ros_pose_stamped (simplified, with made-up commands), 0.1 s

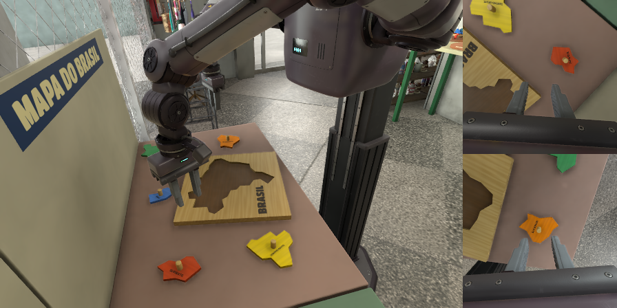R 267 -370 998, 0 0 -100, 0 -100 0, 35. L 535 89 1003, -1 1 -100, 97 23 -1, 36. Base. Camera 614 534 1382, -34 -77 -54, -89 45 -9
right_pose: {position: {x: 0.2667, y: -0.3697, z: 0.9984}, orientation: {x: -1.000, y: 0.000, z: 0.000, w: 0.000}}
right_gripper: {position: 0.0354}
left_pose: {position: {x: 0.5346, y: 0.0892, z: 1.0030}, orientation: {x: -0.620, y: -0.785, z: 0.001, w: 0.006}}
left_gripper: {position: 0.0356}
base: {forward: 0.0000, left: 0.0000, turn_left: 0.000}

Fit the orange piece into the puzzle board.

right_pose: {position: {x: 0.2470, y: -0.3665, z: 0.9445}, orientation: {x: -1.000, y: 0.000, z: -0.001, w: 0.000}}
left_pose: {position: {x: 0.5679, y: 0.1071, z: 0.9502}, orientation: {x: -0.463, y: -0.887, z: -0.002, w: 0.002}}
base: {forward: -0.0001, left: 0.0001, turn_left: 0.000}
